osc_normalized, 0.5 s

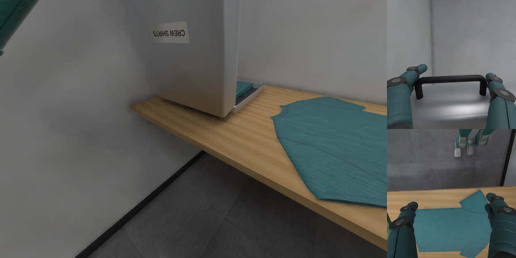R 382 -215 306, 0 0 -100, 0 100 0, 126, tips 0 -75 146, 12 74 147, -12 74 147. L 503 440 494, 93 -2 37, 2 -100 -9, 122, tips 0 76 145, 12 -54 148, -12 -72 145. Base. Head 40 33. Camera 176 57 266, 64 54 -55, 64 -77 0

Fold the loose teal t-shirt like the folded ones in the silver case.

[0.000, 0.000, 0.000, 0.000, 0.000, 0.000, -1.00, 0.000, 0.000, 0.000, 0.000, 0.000, 0.000, 0.000, 0.000, 0.000, 0.000, 0.000, 0.000, 0.000, 0.000, 0.000, -1.00, 0.000, 0.074, -0.056, 0.000, -0.189, -0.061, 0.000, -0.106, -0.055, 0.000, 0.000, 0.000, 0.000, 0.000]
